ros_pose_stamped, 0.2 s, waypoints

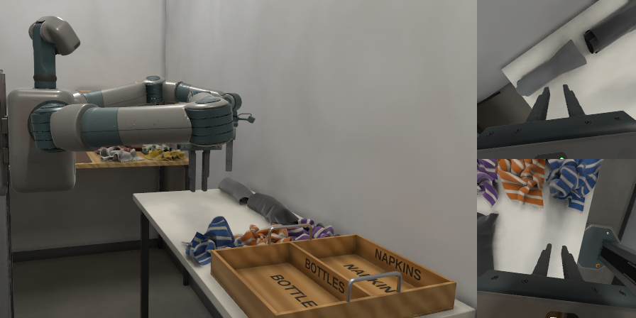R 477 -199 133, 0 0 -100, -100 1 0, 26. L 722 151 125, 1 0 -100, -41 -91 -1, 35. Base. Camera 32 -1506 445, 40 90 -16, 92 -40 4
right_pose: {position: {x: 0.4772, y: -0.1993, z: 0.1334}, orientation: {x: -0.705, y: 0.710, z: -0.001, w: 0.000}}
right_gripper: {position: 0.0261}
left_pose: {position: {x: 0.7221, y: 0.1513, z: 0.1249}, orientation: {x: -0.978, y: 0.209, z: -0.004, w: 0.003}}
left_gripper: {position: 0.0354}
base: {forward: 0.0000, left: 0.0000, turn_left: 0.000}

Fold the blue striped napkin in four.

right_pose: {position: {x: 0.4601, y: -0.2137, z: 0.1234}, orientation: {x: -0.705, y: 0.709, z: 0.000, w: -0.001}}
left_pose: {position: {x: 0.6523, y: 0.1161, z: 0.1249}, orientation: {x: -0.934, y: 0.357, z: 0.000, w: 0.000}}
